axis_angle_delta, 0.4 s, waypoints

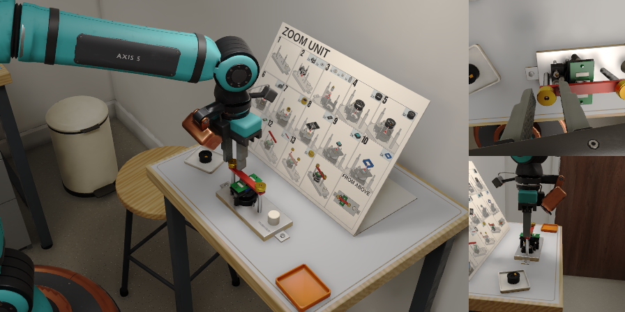R 524 -264 92, 0 -1 -100, 1 -100 1, 29. Camera -96 -921 814, 54 57 -62, 72 -69 -1

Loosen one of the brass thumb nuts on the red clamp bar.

position: 0.0 0.0 0.0; rotation: 0.00 0.00 -1.00 17.5
